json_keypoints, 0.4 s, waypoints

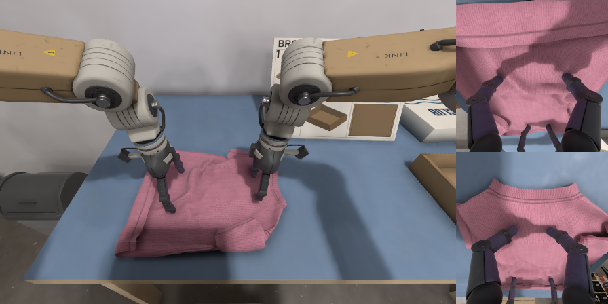R 421 -70 820, -1 14 -99, -100 0 1, 49, tips 0 -33 146, 0 33 147. L 409 133 821, 0 -13 -99, 100 0 0, 103, tips 0 60 146, 0 -59 147. Base. Head 0 45. Camera 118 1 1244, 70 0 -71, 0 -100 0
{"right": {"points": [421.9, -87.0, 939.1, 455.9, -70.3, 820.1, 386.6, -70.6, 820.4], "thumb": [0.0, -33.4, 145.9], "index": [0.0, 32.5, 146.5]}, "left": {"points": [409.3, 148.5, 940.3, 470.8, 132.4, 821.3, 347.6, 132.6, 821.4], "thumb": [0.0, 60.5, 146.1], "index": [0.0, -59.4, 146.7]}, "base": [0.0, 0.0, 0.000], "head": [0.002, 0.786]}

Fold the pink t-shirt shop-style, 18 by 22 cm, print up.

{"right": {"points": [421.4, -87.3, 933.7, 455.6, -70.6, 814.6, 385.9, -70.9, 815.0], "thumb": [0.0, -33.2, 146.0], "index": [0.0, 32.8, 146.5]}, "left": {"points": [409.3, 148.5, 940.3, 471.0, 132.4, 821.3, 347.5, 132.6, 821.4], "thumb": [0.0, 60.1, 146.1], "index": [0.0, -58.9, 146.5]}, "base": [0.0, 0.1, 0.000]}
